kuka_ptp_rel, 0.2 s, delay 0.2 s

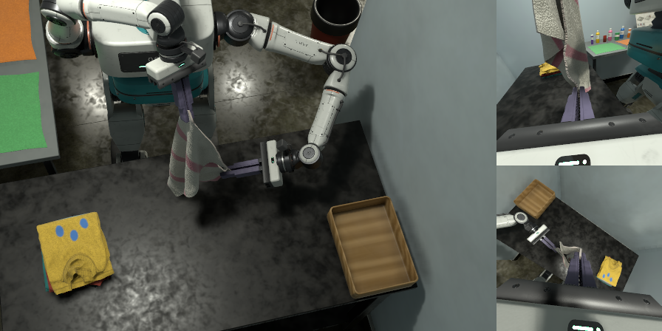R joints 159 -3 -114 58 -35 90 24, 420 60 537, 41 12 -90, 51 -85 12, 3. L joints 66 72 -83 99 154 -62 -94, 408 168 158, -5 -94 -35, -100 5 1, 5. Torso joints 283. Base. Camera 1182 7 1882, -41 12 -90, 13 99 7

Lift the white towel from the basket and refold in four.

R: PTP_REL {A1 0.10, A2 1.08, A3 -0.67, A4 1.25, A5 0.49, A6 0.00, A7 4.20}
R: GRIP(0.0)
L: PTP_REL {A1 1.89, A2 1.28, A3 0.23, A4 0.84, A5 -2.40, A6 -0.73, A7 2.82}
L: GRIP(6.6)
SET_torso({t1 -1.1})
